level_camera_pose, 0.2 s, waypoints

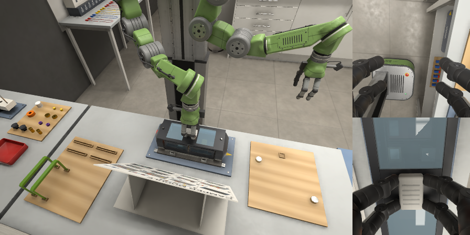R 22 648 499, 1 100 0, 27 0 96, 26, tips 19 -21 146, 18 21 146, -18 21 146, -18 -21 146. L 505 576 643, 0 100 0, -24 0 -97, 69, tips 18 43 147, 18 -42 146, -18 -42 147, -18 42 146. Base. Camera 776, -5 74 67, 100 6 0
R505662375501600500527500596026t500500500i500500500m500500500r500500500 L626644411500600500476500403069t500500500i500500500m500500500r500500500 B500500500

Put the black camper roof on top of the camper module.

R506662375501600500527500596023 L626644411500600499476500403069
